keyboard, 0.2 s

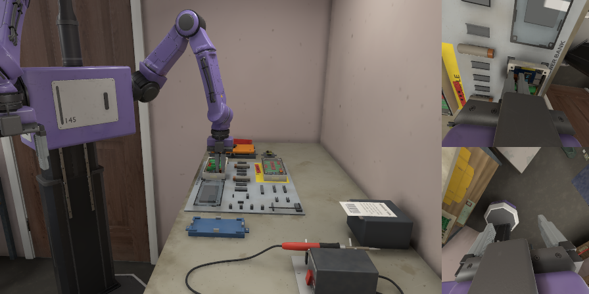R -419 210 588, 0 100 0, -70 0 -72, 94. L -4 397 1109, 0 100 0, -100 0 9, 9. Base. Camera 439, 0 27 96, 100 1 0

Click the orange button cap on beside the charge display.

L> r4 x9
